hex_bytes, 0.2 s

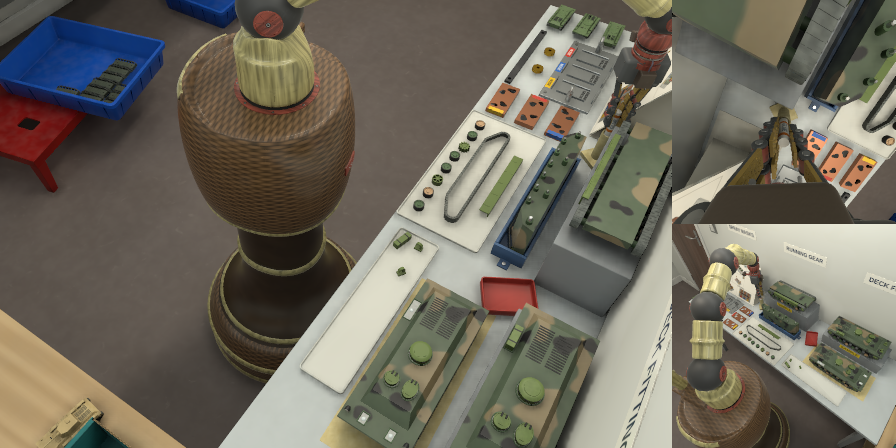R 639 956 1004, 0 100 -1, -100 0 7, 14. Base. Camera 1089, 0 80 59, 100 0 0

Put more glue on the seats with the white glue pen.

80280280B800800800E8D800800800
